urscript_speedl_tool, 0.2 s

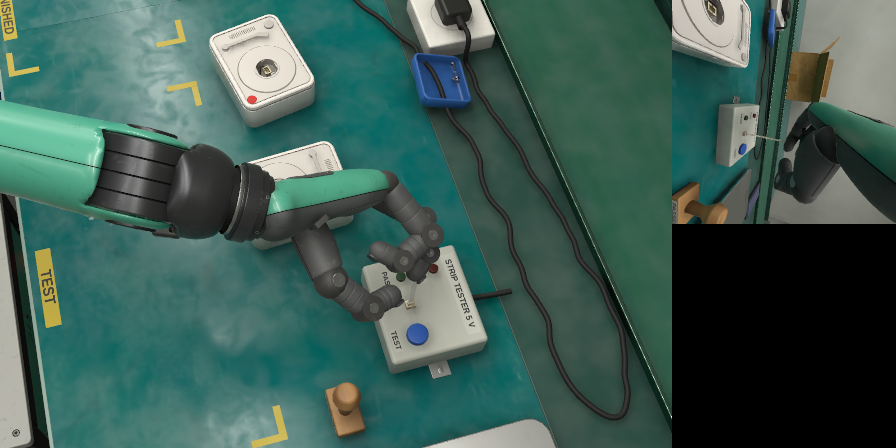R 91 770 332, 64 50 -59, 69 -2 73, 4, tips 24 40 133, 26 76 135, 8 54 93. Camera 1656, 2 89 46, 100 -3 0

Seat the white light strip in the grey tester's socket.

speedl(in_tool([-0.029, 0.010, -0.017, 0.00, 0.00, 0.00]), a=5)
rq_move(246)
set_thumb([0.000, 0.000, 0.000])
set_index([0.000, 0.000, 0.000])
set_middle([0.000, 0.000, 0.000])
